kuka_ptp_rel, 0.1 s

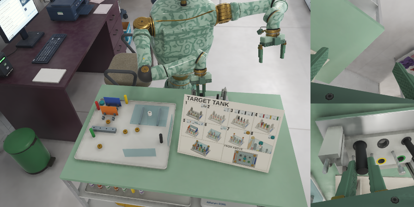R joints 81 13 -84 112 98 -127 144, 443 -6 84, 37 -4 -93, 11 99 0, 19. L joints 135 85 -110 127 119 -102 74, 428 378 231, 38 0 -92, 0 100 0, 110. Torso joints 307. Base. Camera 1342 -380 1056, -68 9 -73, 21 97 -8

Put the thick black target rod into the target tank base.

R: PTP_REL {A1 -0.29, A2 -0.04, A3 -0.02, A4 -0.23, A5 -0.45, A6 0.19, A7 -0.31}
R: GRIP(0.0)
